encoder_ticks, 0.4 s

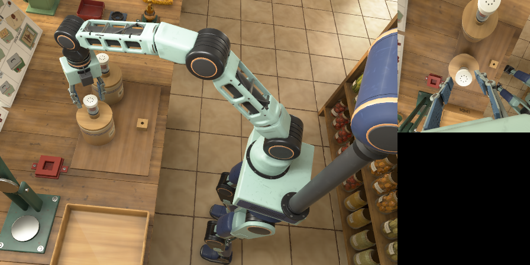R joints -1 42 1 63 -1 75 47, 646 17 238, 0 0 -100, -70 -71 0, 64. Torso joints 439. Base. Camera 235 551 1147, 4 -51 -86, -95 -28 12
2034,2530,2056,2763,2041,2896,2578,64,439,0,0,2048

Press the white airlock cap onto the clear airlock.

2033,2529,2056,2754,2041,2907,2579,65,439,0,0,2048
